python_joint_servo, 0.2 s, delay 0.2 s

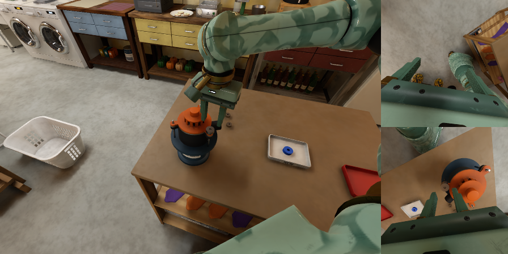R joints 115 50 -107 120 131 -99 148, 399 -214 244, -1 0 -100, 78 63 -1, 37. L joints 131 71 -107 104 154 -132 81, 404 402 358, 0 0 -100, 0 -100 0, 110. Torso joints 389. Base. Head -23 48. Camera 122 -30 574, 61 -26 -74, -39 -92 0
right.servo_j([2.002, 0.879, -1.873, 2.088, 2.285, -1.735, 2.585])
right.gripper.move(0.037)
left.servo_j([2.287, 1.247, -1.864, 1.815, 2.685, -2.304, 1.418])
left.gripper.move(0.110)
torso.move(0.389)
base.move(0.000, 0.000, 0.000)
head.move(-0.400, 0.840)

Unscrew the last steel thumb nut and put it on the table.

right.servo_j([1.988, 0.882, -1.876, 2.090, 2.265, -1.720, 2.590])
